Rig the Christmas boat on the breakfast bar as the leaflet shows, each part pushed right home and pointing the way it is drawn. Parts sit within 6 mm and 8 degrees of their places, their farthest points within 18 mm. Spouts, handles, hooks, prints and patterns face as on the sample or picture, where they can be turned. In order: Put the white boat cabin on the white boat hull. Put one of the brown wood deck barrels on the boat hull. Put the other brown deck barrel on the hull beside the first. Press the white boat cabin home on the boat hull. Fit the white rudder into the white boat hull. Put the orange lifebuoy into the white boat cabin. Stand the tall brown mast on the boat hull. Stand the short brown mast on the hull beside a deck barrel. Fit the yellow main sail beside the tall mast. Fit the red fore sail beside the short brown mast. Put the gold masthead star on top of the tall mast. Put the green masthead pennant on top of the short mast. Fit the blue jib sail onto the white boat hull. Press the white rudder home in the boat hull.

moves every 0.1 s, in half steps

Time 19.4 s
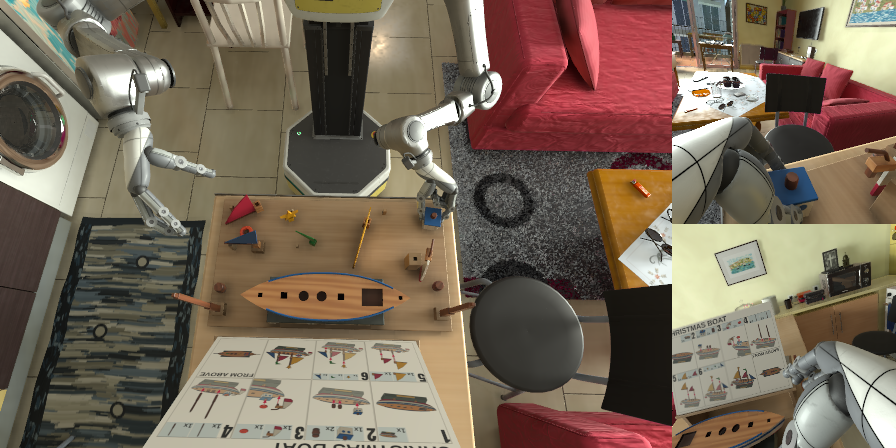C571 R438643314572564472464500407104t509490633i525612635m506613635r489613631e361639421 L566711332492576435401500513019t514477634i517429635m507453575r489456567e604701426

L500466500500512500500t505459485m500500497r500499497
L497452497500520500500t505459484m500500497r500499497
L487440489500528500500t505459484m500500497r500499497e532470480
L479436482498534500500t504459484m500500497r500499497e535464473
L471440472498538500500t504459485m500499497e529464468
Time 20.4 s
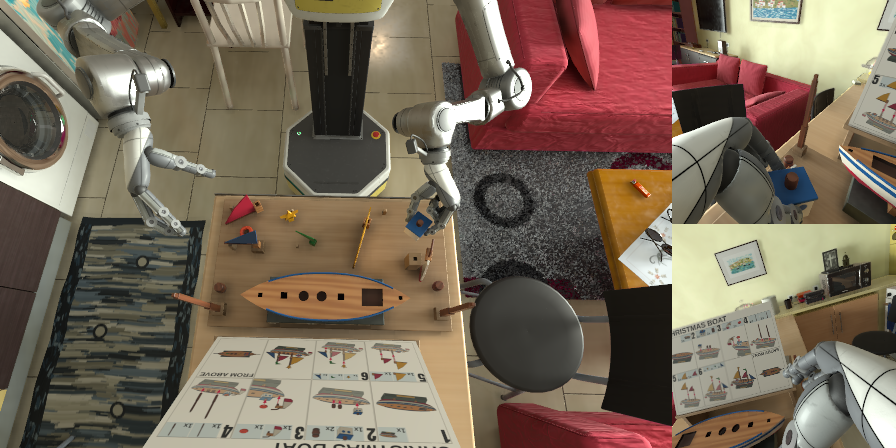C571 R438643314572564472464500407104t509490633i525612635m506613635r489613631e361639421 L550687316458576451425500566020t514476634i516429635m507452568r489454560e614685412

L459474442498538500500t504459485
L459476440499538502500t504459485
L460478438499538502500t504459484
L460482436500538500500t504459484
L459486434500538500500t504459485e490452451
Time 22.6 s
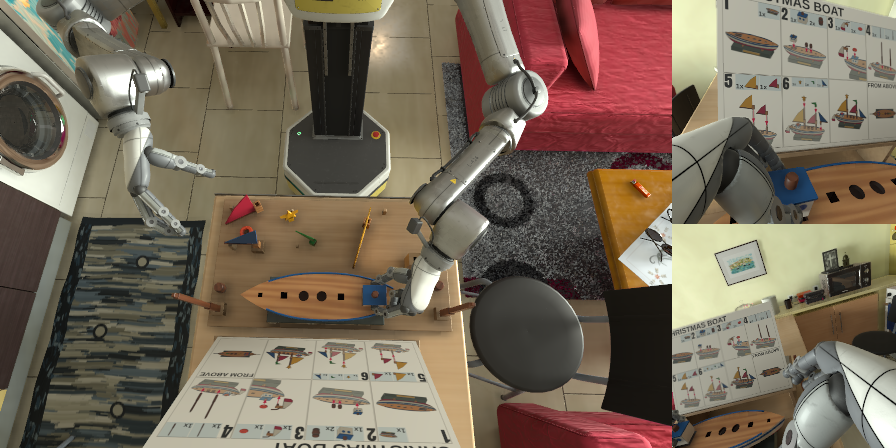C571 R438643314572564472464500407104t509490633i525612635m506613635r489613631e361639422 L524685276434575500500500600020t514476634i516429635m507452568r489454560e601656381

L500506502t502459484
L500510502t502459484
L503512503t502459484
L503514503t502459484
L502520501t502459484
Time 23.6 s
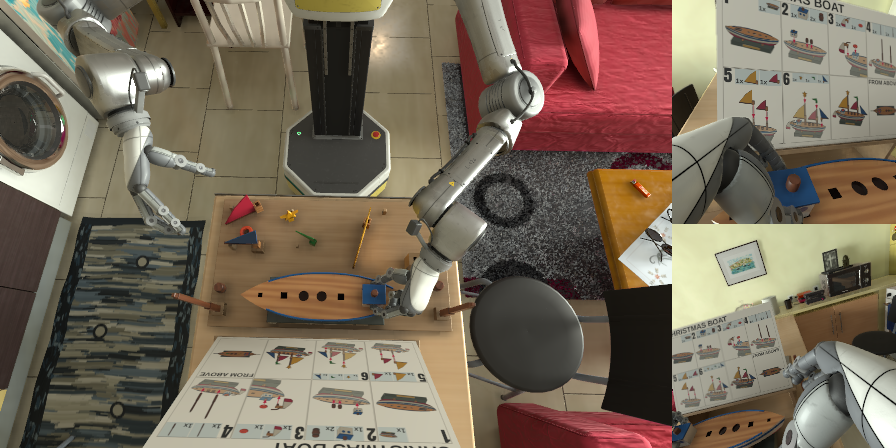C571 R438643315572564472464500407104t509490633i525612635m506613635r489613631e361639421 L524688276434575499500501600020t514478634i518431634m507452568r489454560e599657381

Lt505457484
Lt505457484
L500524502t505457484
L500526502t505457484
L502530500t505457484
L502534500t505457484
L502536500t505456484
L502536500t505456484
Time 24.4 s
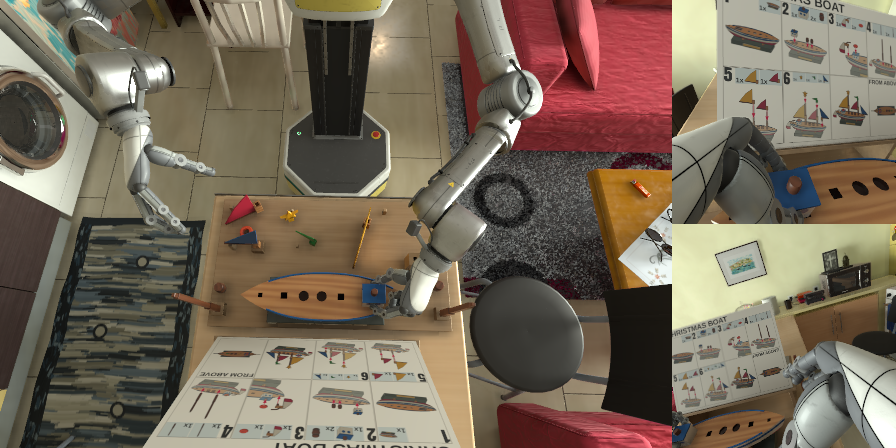C571 R438643315572564472464499407104t509490633i525612635m506613635r489613631e361639421 L524688276433574498500502600021t514480634i519434633m507452568r489454560e599658381

Lt505455484
Lt505455484
Lt505455484
Lt505454484
Lt504465491i503525490
L501524504t501487498i501509497
L501516506t500499500i501500500
L501506506t500500499i501499500e504492499
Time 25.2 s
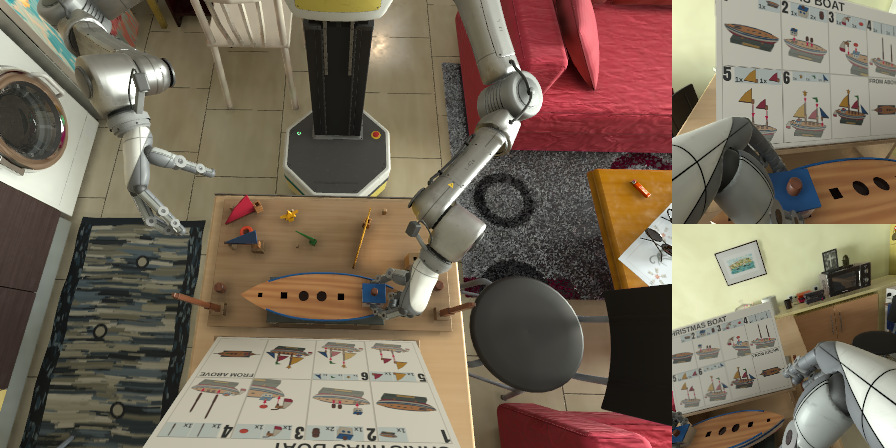C571 R438643314572564472464500407104t509490633i525612635m506613635r489613631e361640421 L524689276434575499500501600024t513483634i519433633m507452568r489454560e599658381

L502492508i500499500
L502484510t500499500
R502494508500500500500 L502484508t500501500i501498500
L501484506t499503500i500492501m500501504r500501503
L501480504t500502500i499487502m500501506r500501506
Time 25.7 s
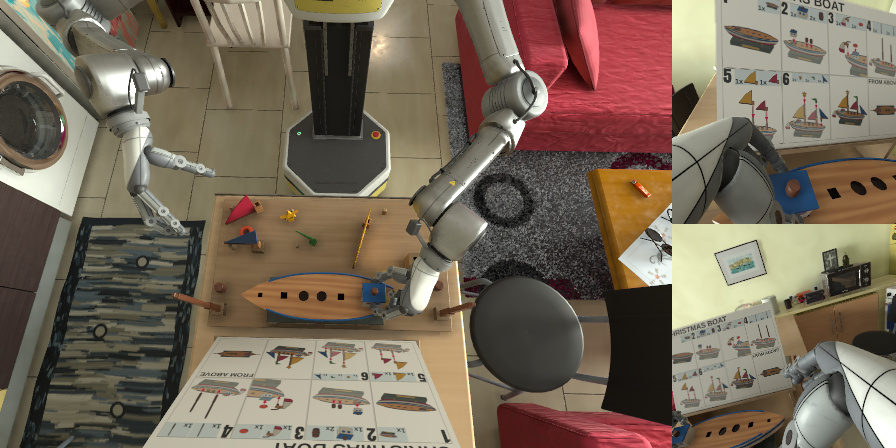C571 R438643314572564472464500407104t509490633i525612635m506613635r489613631e361639421 L524687277434575500500500600029t513485633i519428634m507452569r489454561e601656381

R502500501 L502476501t500499501i498489502m500500506r500501506
L502472501t500497501m500500507r500501506
L500468502t501496500m500500506r500501505
L501468504i499499500r500501504
L501476504t500498500
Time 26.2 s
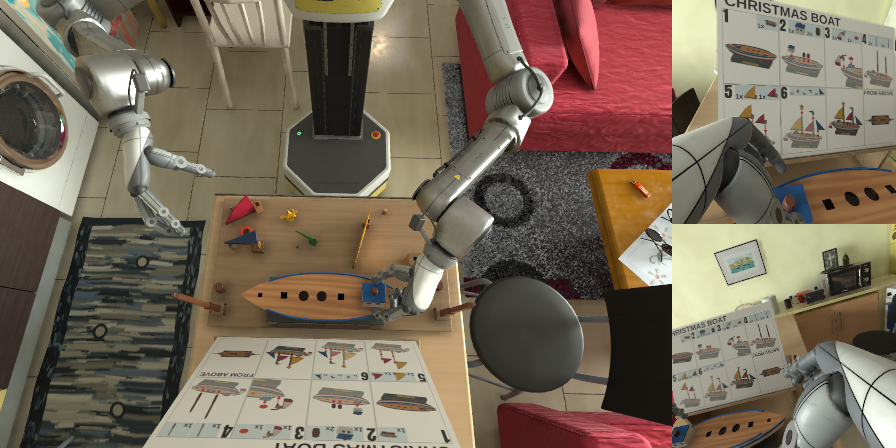C571 R438643314572564473464500407104t509490633i525612635m506613635r489613631e361639421 L524680276434575500500500600031t513483634i517417636m507453579r489456570e602653380

L502482501m500500501
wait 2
L501498504
hold
Lt500498500i500502500
Lt501495500i500505500
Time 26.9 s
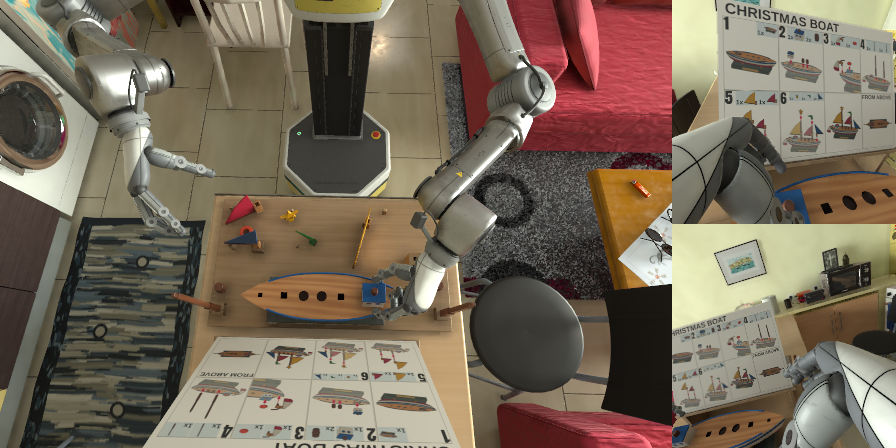C571 R438643314572564473464500407104t509490633i525612635m506613635r489613631e361639421 L524678276434575500500500600030t513481634i516417636m507453580r489456571e602652379

Li500505500
Lt501496500i500506500
Lt501496500i500505500
Lt501496500i500506500
Lt501496500i500506500
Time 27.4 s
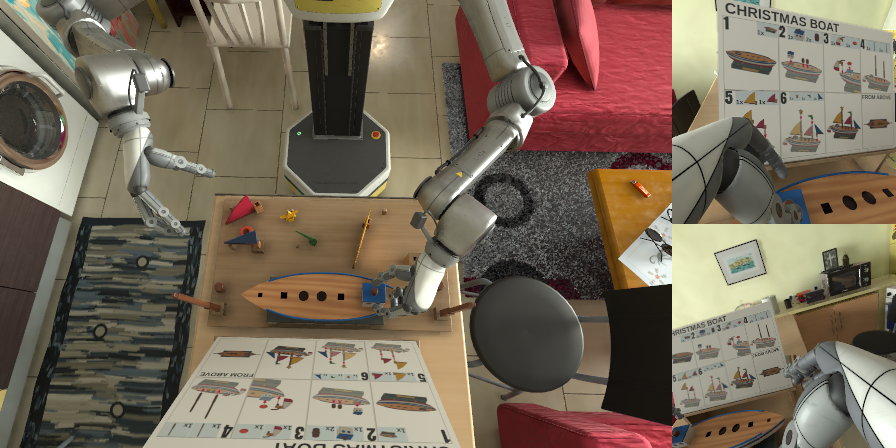C571 R438643314572564473464500407104t509490633i525612635m506613635r489613631e361639421 L524678276434575500500500600019t514474634i516426636m507453580r489456571e602652379

Lt501496500i500506500
Lt501496500i500506500
Lt501496500i501506500
Lt501496500i501506500
Lt501496500i501506500
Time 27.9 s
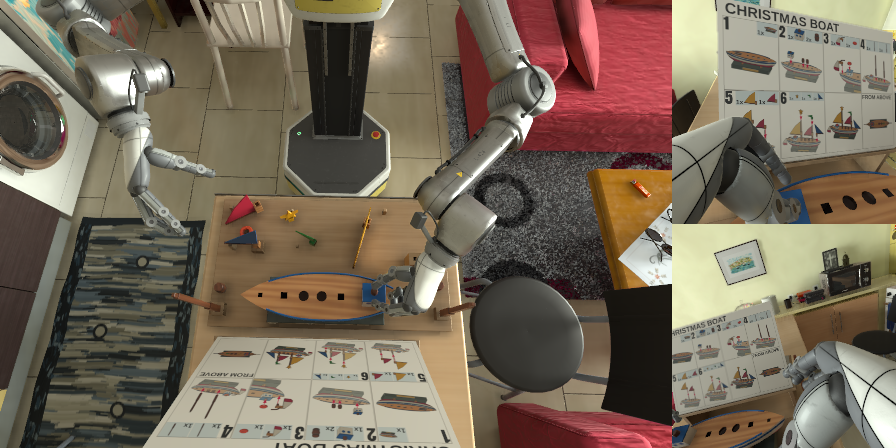C571 R438643314572564473464500407104t509490633i525612635m506613635r489613631e361639421 L524678276434575500500500600008t515468634i517435636m507453580r489456571e602652379

Lt501496500i501506500
Lt501495500i501506500
Lt501496500i501506499
Lt501496500i500504499
Lt501496500
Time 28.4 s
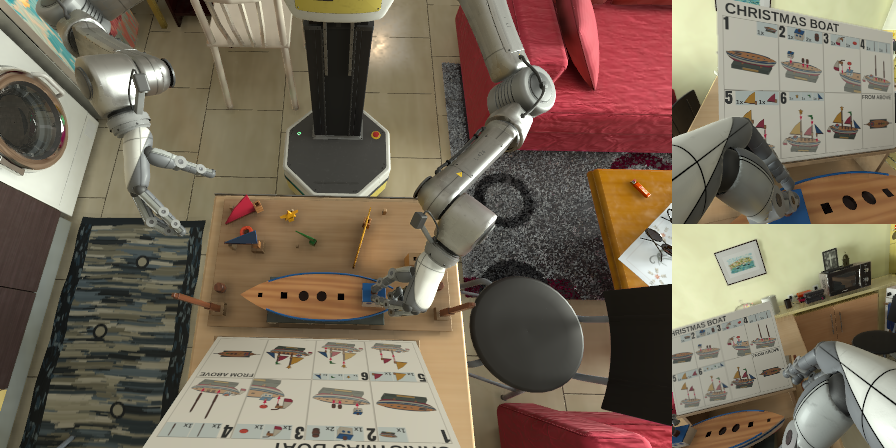C571 R438643314572564473464500407104t509490633i525612635m506613635r489613631e361639421 L524678276434575500500500600000t517462634i518444635m507453580r489456571e602652379

Lt501496500
Lt501496500
Lt501495500
Lt501496500
Lt501490496i502510496m500500499r500500499
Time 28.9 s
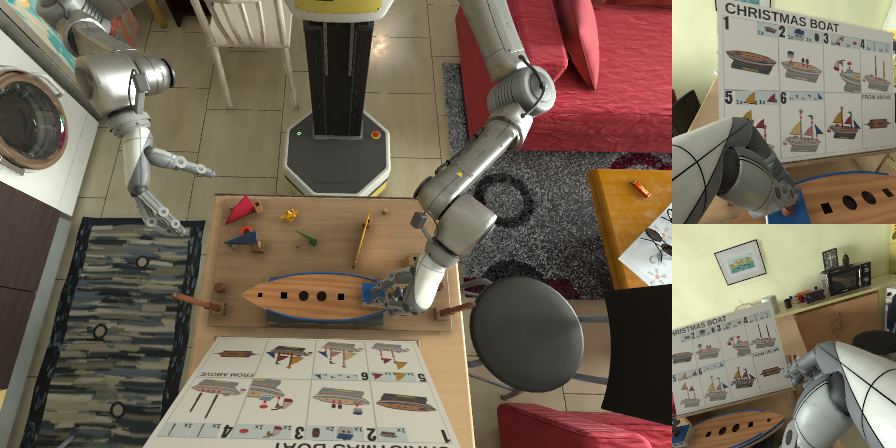C571 R438643314572564473464500407104t509490633i525612635m506613635r489613631e361639421 L524678276434575500500500600000t517457635i518443636m507453580r489456571e602652379

Lt501496498i501506498m500500496r500500497
hold
Lt500496499i500505499m500500497r500500497
Lm500500497r500499497
Lt501496499i501504499
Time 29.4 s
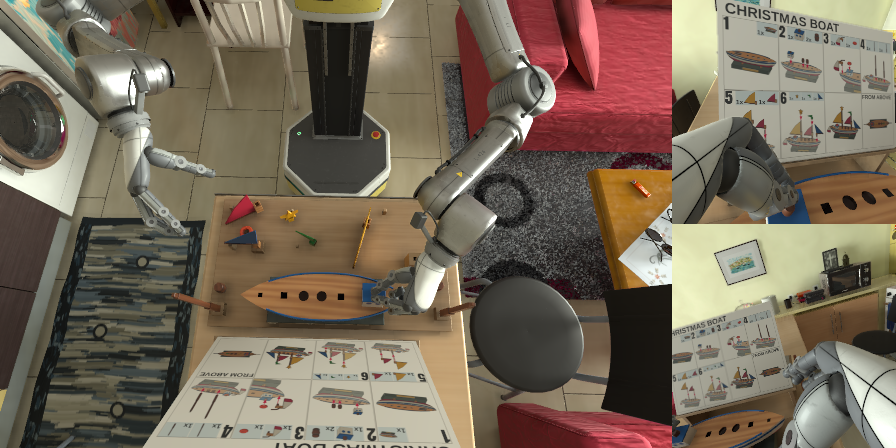C571 R438643314572564473464500407104t509490633i525612635m506613635r489613631e361639421 L524678276434575500500500600000t517458634i518445636m507452575r489456567e602652379

L501500504
hold
hold
L502498501
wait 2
L501502504
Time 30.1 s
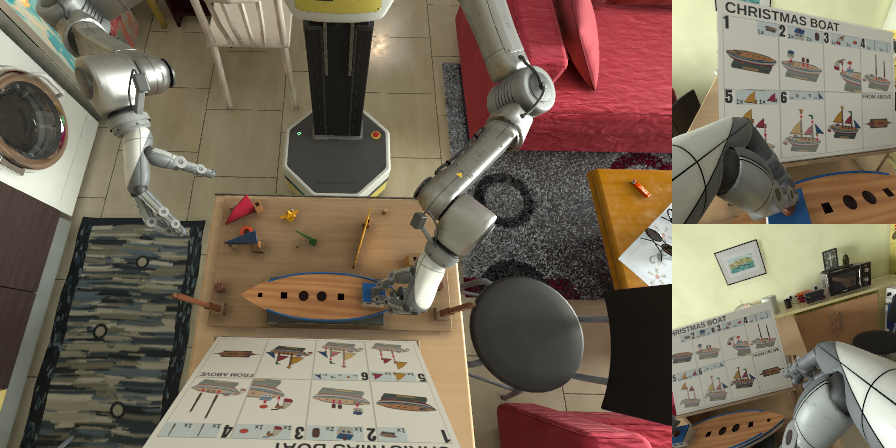C571 R438643314572564473464500407104t509490633i525612635m506613635r489613631e361639421 L524678276434575500500500600000t517458635i518445635m507453574r489455566e602652379

L501506504
L502512501
L502518500t504482492i503517492
L502526500t507468483i507531482m500500499r500500499
L501532498502500500500t505474489i505521489m500500498r500499498
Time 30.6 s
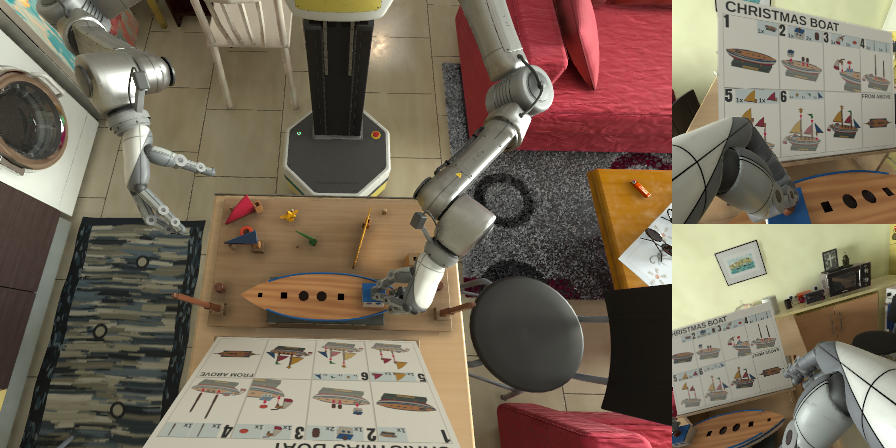C571 R438643315572564472464500407104t509490633i525612635m506613635r489613631e361639421 L524679277434575500500500600000t517458634i518448634m507453574r489455566e601652380

L503540497t507466482i507528482m500500497r500499498
L503544495t508462478i508534477m500500497r500499497
L502546493501500498500i509533477m500499497
Lt508464478i509532477r500499498
Lt508465478i509532478m500499498
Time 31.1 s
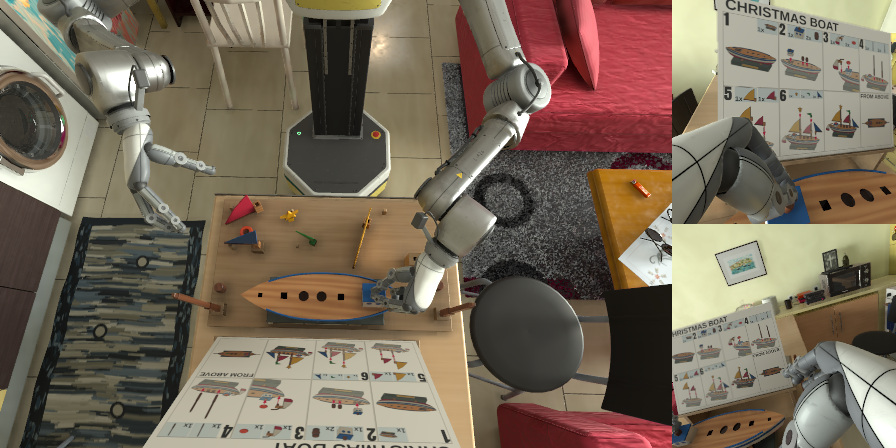C571 R438642315572564472464500407104t509490633i525612635m506613635r489613631e361639421 L524679277433574500501500600000t518456633i518447634m507452569r489454561e600653379

Lt508466479i509531479r500500499
L504544493t507466479i508530480r500500499
Lt507467480i508529480
Lt507467480i508528480
hold
L505542488i508528481
L504542484t507467481
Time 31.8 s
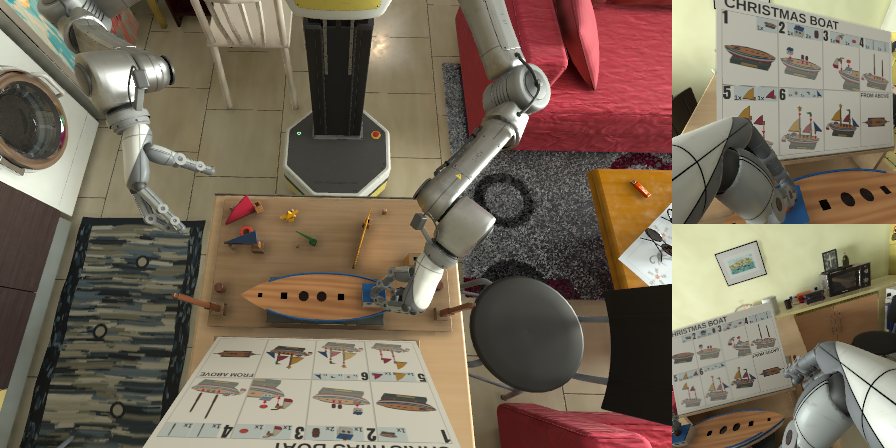C571 R438642315572564472464500407104t509490633i525612635m506613635r489613631e361639421 L523680277433574501501500600000t518458630i519448632m507451568r489453560e599653379

L504544483i508527482
L502544485
L503544487
hold
hold
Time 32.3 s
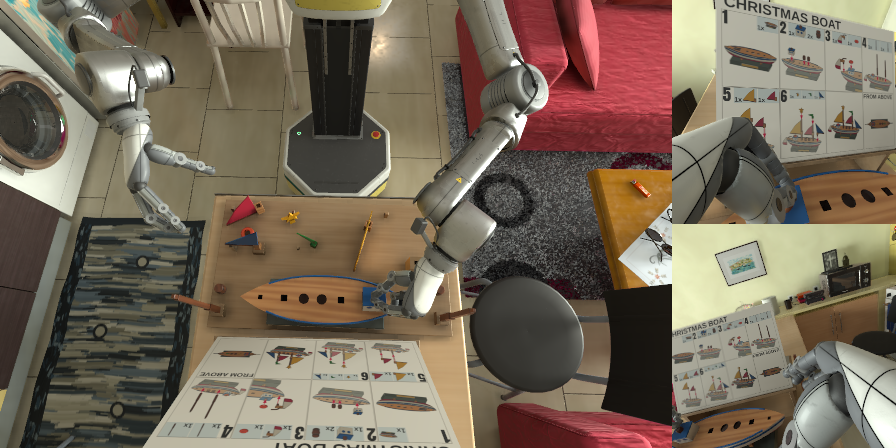C571 R438642315572564472464500407104t509490633i525612635m506613635r489613631e361639421 L523680275433574501501500600000t518457630i519448632m507451568r489453560e598652378

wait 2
R502504493 L502544491
L501544487
L502544485
L500544484
L501544485
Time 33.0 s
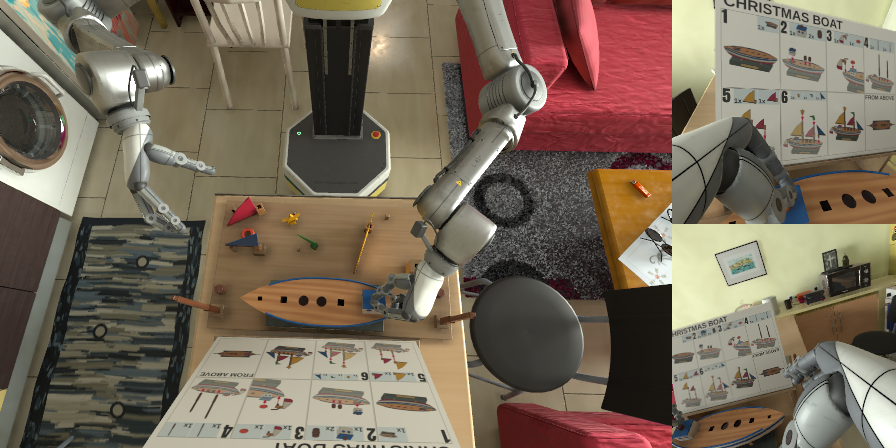C571 R438642315572564472464500407104t509490633i525612635m506613635r489613631e361639421 L523680273433574501501500600000t518457630i519448633m507451568r489453560e596651377

L501544485
Li508528482
hold
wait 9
Ri499500500m500497500
Ri497500500m499479497r499486501
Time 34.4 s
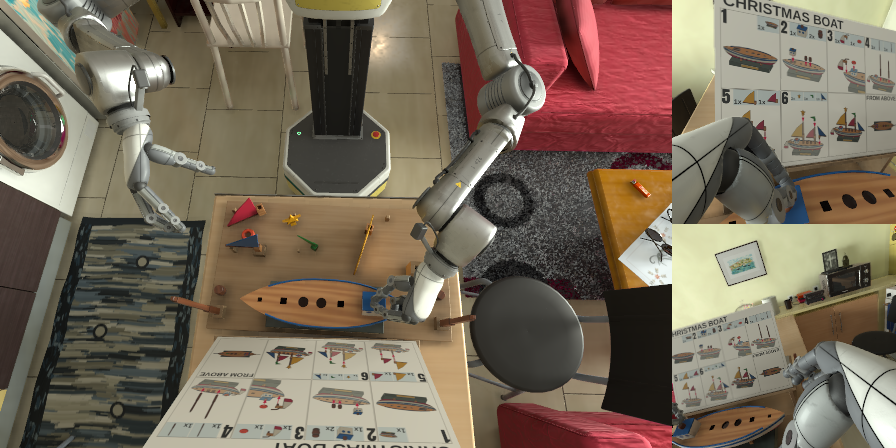C571 R438642315572564472464500407104t509490633i525612635m506612635r489613631e361639421 L523680272433574501501500600000t518457630i519448633m507451568r489453560e596651376

Ri494500500m499449481r499458493
Ri493500500m500443455r500436464
Rm501463452r501452446
Rm501488469r502478456
hold
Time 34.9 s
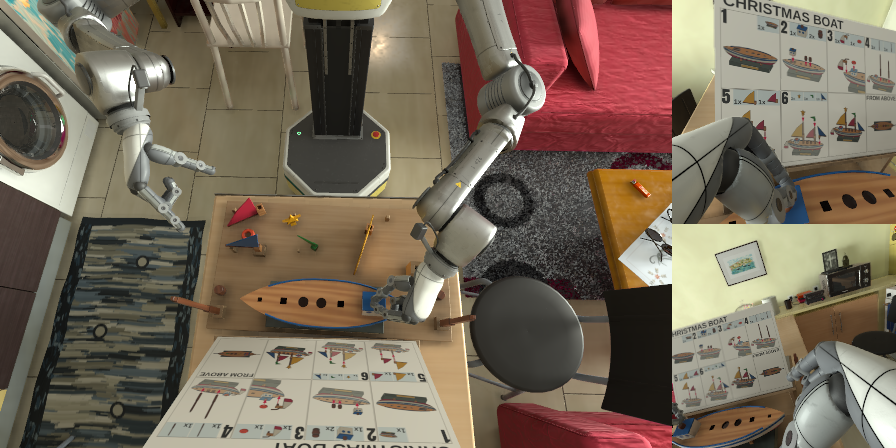C571 R438642315572564472464500407073t509490633i517611635m506547582r489543578e361639421 L523680272433574501501500600000t518457630i519448633m507451568r489453560e596651376

Rm500500497r501499493
Rr500501495
hold
hold
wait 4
R506494490502502501500t500503501i499499501 L501538498t506471483i507525485
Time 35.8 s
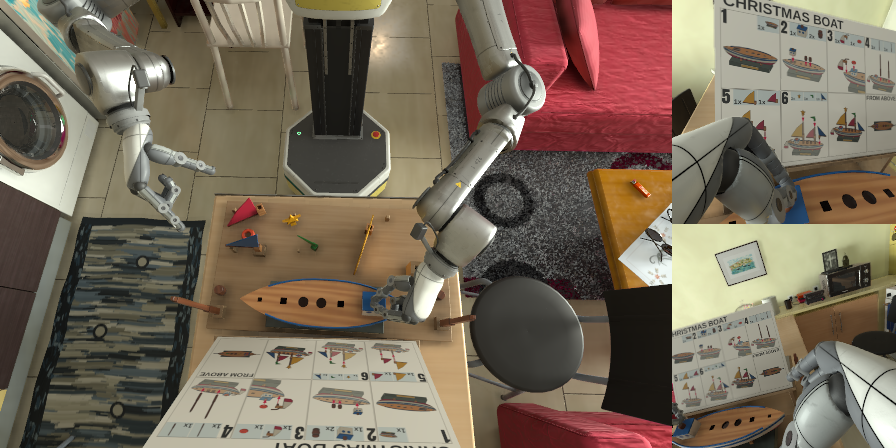C571 R438642315572564472464500407073t509490633i517611635m506548581r489544572e361639421 L523680272433574501501500600000t518457630i519448633m507451568r489453560e596651376

R509482487502504501500t501506501i500495501 L503528503t505478488i506518490m500501502r500501502
R521470478505510505500t502509501i500492501 L505512511t500504499i501492502m500502504r500501505
R532464472509518510500t502510500i500491500 L507496521t496525502i499469505m500503508r501504508
R537476464510526514500t502509500i500490500 L512478524t495530503i498465505m500501509r500503508
R533498465510528516500t502509500i500491500 L518460522t495529503i498475502r500501506e526484506
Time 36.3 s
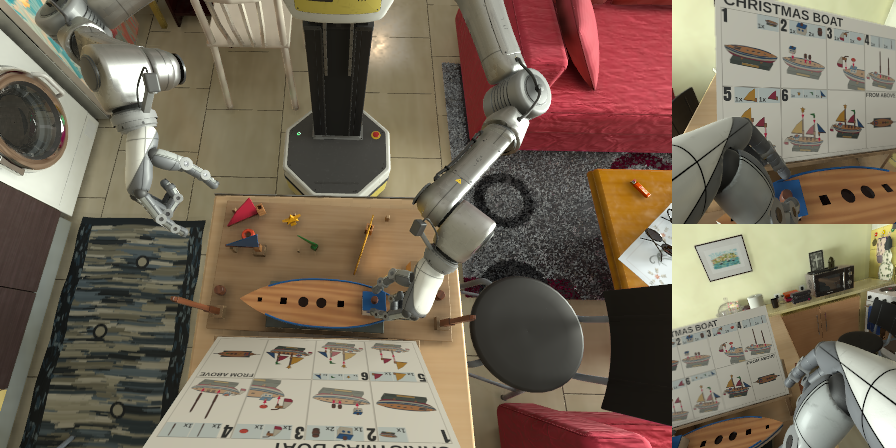C571 R443637307564570468452503412054t511503634i516598636m506548581r489544572e367636409 L524679275434575501500499600023t515476631i517420638m507454576r489457569e601652379

R523522468512530516500t502509500i500490500 L523454519498496500500t498510502i499493499m499499504e526480506
R510544467513532518500t502510500i500490500 L529456518499492502500t500500501i500501499
R502558467513530518500t502509500i500490500 L540460527499484504500t501496501i500503499
R497566470513530518500t502509500i500490500 L551464539497476505500t501496501
R492570475513532518500t502508500i500495500 L561468555498470507500i500502499
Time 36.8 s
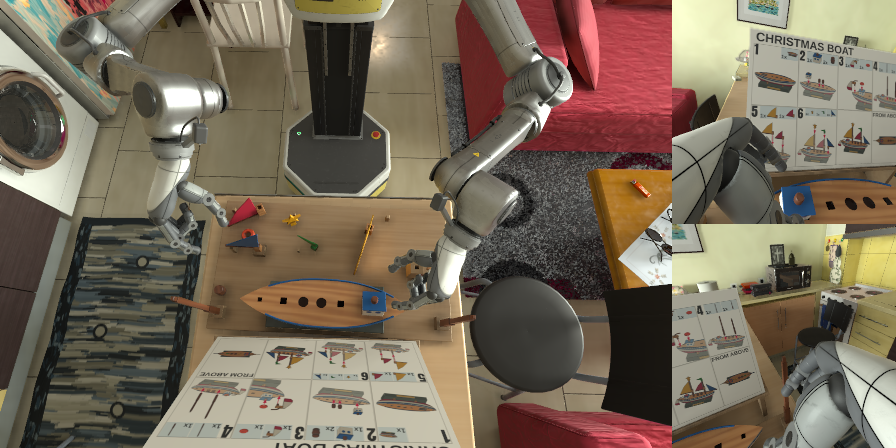C571 R444649298542582462430504429031t513518634i517582636m506547581r489544572e380638395 L533668281433573491488501599034t513484633i517415637m506453580r489457571e612650385

R491568480512532516500t500497500e547514464 L565472564498468509500t500498500
R487570481514530515500t500507499i501487498m500500498r500500498 L567476570498466509500i499501499
R485572481514530517500t500499500i500498500m500500499r500499500 L565480573498466509500t500499500i499501499
R481576482512528516500t500503500 L565486573498466507500i500501500
R479582480509522512500t500501500m500500501r500500501 L565486571498466507500i500501500
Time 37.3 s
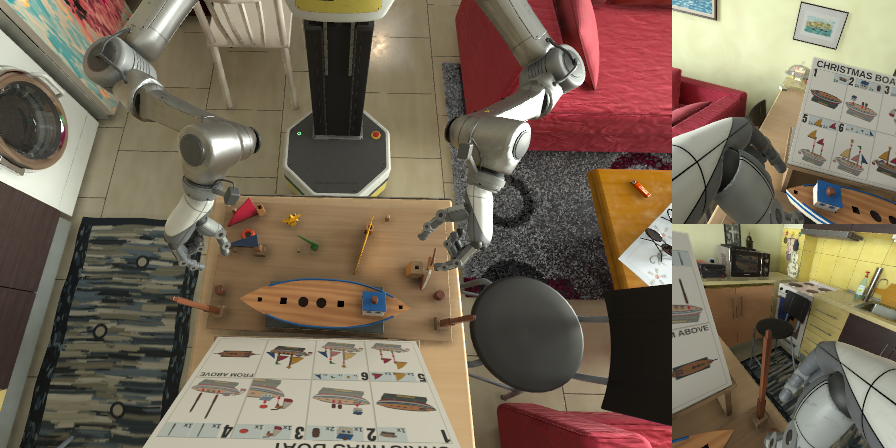C571 R440668292520591464413500451024t514521634i517577636m506547579r489543571e392642387 L551661298434568468458502591030t513482633i516417636m506453580r489457571e627659402

R473590482504514507500e523532494 L557488566499468506500t500499500
R469596483501508504500 L550490560499472506500
R468592485500502502500 L533492543499478504500
R470586487 L521496526499486502500
R475574490 L509498512500494502500
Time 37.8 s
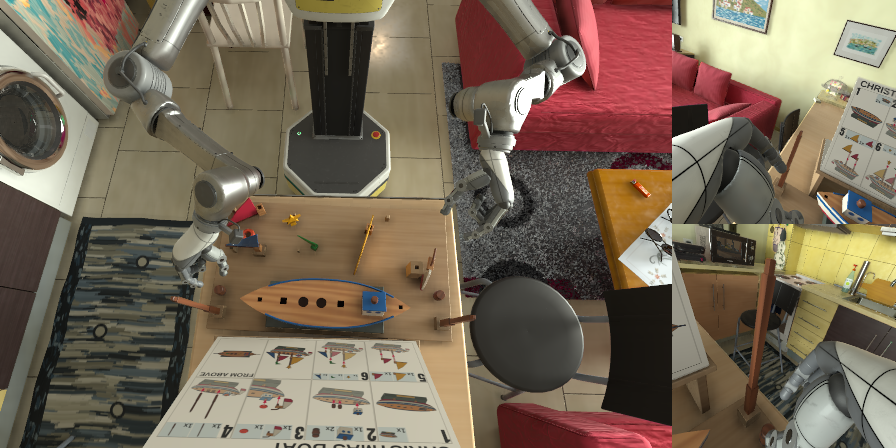C571 R432692287514593466410497457023t514523634i517578636m507547580r489543572e395652388 L563658310440564452438501578030t513481633i516417636m506453580r489457571e634664413

R482558494e506524507 Lt500499501
R491536498e505512503
R494520501
hold
hold
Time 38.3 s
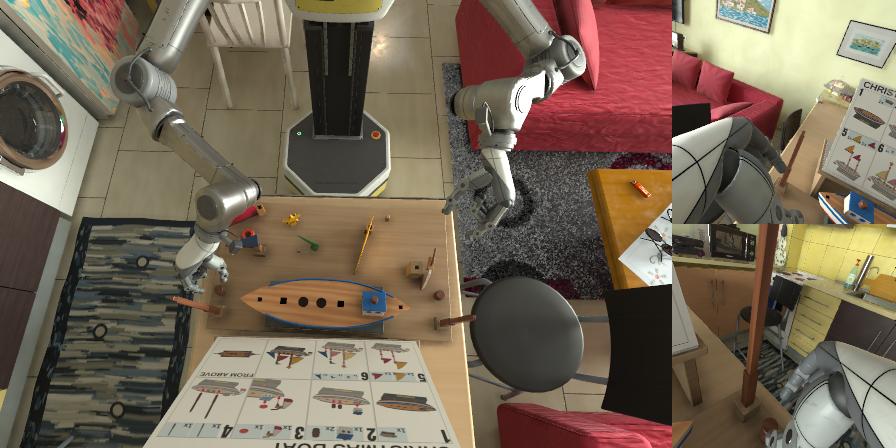C571 R430702286514593466410497457023t514523634i517578636m507547580r489543572e396655389 L563658310440564452438500578029t514480634i516417636m506453580r489457571e634664413

R500498502
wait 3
L499500502
L497500503
hold
L499498502
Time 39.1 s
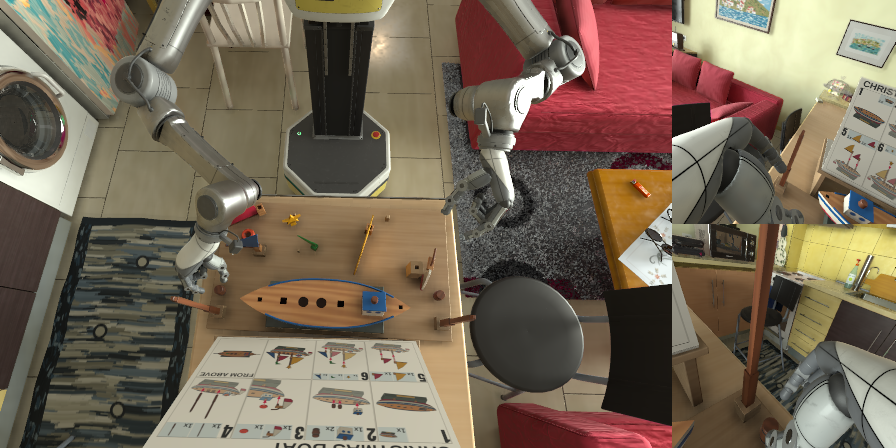C571 R430702286514593466410497457023t514523634i517578636m507547580r489543572e396655389 L563659310440564452438500578029t514480634i516417636m506453580r489457571e634664413

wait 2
R500506502
R500516500
R500526498
R500532498
R502534500
